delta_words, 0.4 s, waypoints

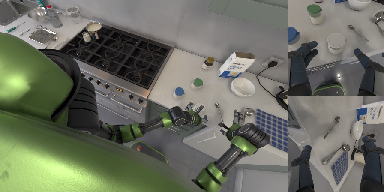R 507 707 194, 40 65 65, 34 -76 55, 126, tips 0 -75 146, 12 74 147, -12 74 147. L 338 721 271, 54 62 57, 72 0 -69, 93, tips 0 56 145, 12 -54 147, -12 -55 146. Camera 824, 0 89 47, 100 0 0

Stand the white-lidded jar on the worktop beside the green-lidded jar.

R right 0i500500500m500500500 L right 12 down 27 away 12 cw 1 close 11t500495500i500505500m500505500
